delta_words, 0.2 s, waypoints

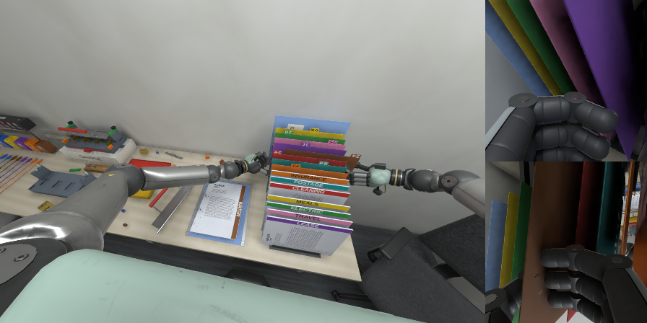R 426 553 406, -74 45 50, -56 -1 -83, 0, tips 0 -23 145, 23 -12 127, 0 -12 127, -23 -12 127. L 130 618 527, 80 31 51, 41 34 -85, 51, tips 0 90 137, 23 22 98, 0 22 98, -23 22 98. Base. Head 10 50. Camera 797, 0 77 64, 100 0 0

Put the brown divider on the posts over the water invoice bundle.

R up 3 away 1 cw 1t500529486i500499498m500499498r500498497 L left 6 away 1 tipaway 0 open 14t500514487i500500501m500500500r500500500 B500500500
